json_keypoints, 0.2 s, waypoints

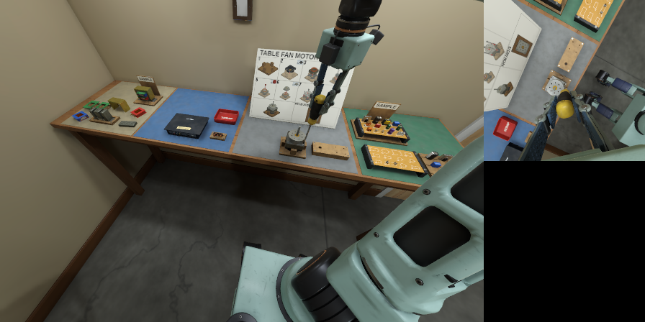R 496 17 235, 2 -2 -100, -74 -68 -1, 31. Base. Camera -6 152 522, 61 14 -78, 22 -98 0
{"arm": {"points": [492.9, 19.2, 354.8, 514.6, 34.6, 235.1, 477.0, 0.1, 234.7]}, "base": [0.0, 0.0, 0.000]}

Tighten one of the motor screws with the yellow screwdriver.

{"arm": {"points": [494.9, 20.6, 352.6, 506.3, 20.2, 232.7, 487.0, 15.0, 232.6]}, "base": [-0.1, 0.0, 0.000]}
